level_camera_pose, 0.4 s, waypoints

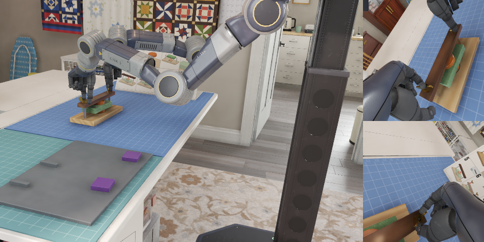R -272 332 1334, 0 100 0, -34 0 94, 7, tips 11 31 124, 16 62 125, 7 43 72, -10 41 64, -21 39 58. L -312 329 1146, -2 100 3, 54 4 -84, 23, tips 15 -20 125, 15 -73 125, 7 -43 74, -10 -40 66, -21 -39 59. Base. Camera 435, 2 32 95, 100 -6 0
R432583584500600500466500594007t500500500i500500500m500500500r500500500l500500500 L422582537498600503554504416023t500500500i500500500m500500500r500500500l500500500 B500500500

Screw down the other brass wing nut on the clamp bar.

R432583584500600500469500595007t504500499i499501500r500500499 L422586536501600500555500416030i498485501
